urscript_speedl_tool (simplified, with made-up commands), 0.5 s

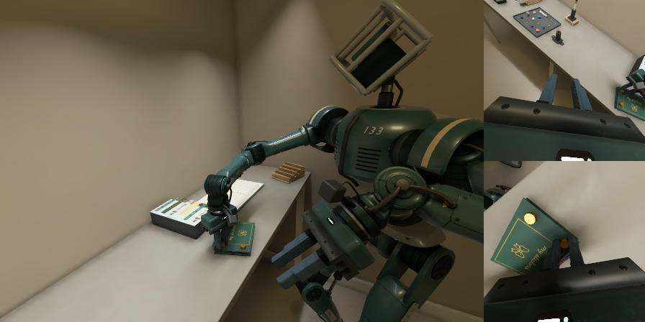R -88 478 598, 0 100 1, -71 0 -71, 17. L 53 278 278, -80 60 -7, -9 -1 100, 30. Base. Camera 510, -2 31 95, 100 5 0

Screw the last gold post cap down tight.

right: speedl(in_tool([0.000, -0.001, 0.001, 0.01, 0.00, 2.06]), a=5)
right: rq_move(255)
left: speedl(in_tool([0.000, 0.000, 0.000, 0.00, 0.00, 0.00]), a=5)
left: rq_move(186)
set_base([0.000, 0.000, 0.000])
